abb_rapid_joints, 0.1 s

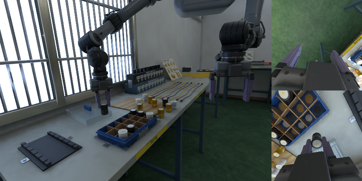R joints 29 52 -47 65 -66 -25 45, 434 -468 115, 0 1 -100, 64 -77 0, 34. L joints 12 -6 -25 81 -5 -95 30, 463 33 170, 0 0 -100, 0 -100 0, 94. Torso joints 677. Base. Camera 1025 -135 332, -93 -27 -24, -27 96 -6
T_ROB_R: MoveAbsJ [29.5,51.6,-46.6,65.3,-65.9,-24.9,44.6], vmax, fine, tool0;
T_ROB_R: g_MoveTo 34.1;
T_ROB_L: MoveAbsJ [12.3,-6.3,-24.9,81.2,-4.8,-95.0,30.4], vmax, fine, tool0;
T_ROB_L: g_MoveTo 94.0;
Set_torso [677.4];
Set_base [0.0,0.0,0.0];

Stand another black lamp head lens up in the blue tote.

T_ROB_R: MoveAbsJ [36.2,44.6,-48.5,55.6,-66.9,-26.9,41.7], vmax, fine, tool0;
T_ROB_R: g_MoveTo 0.0;
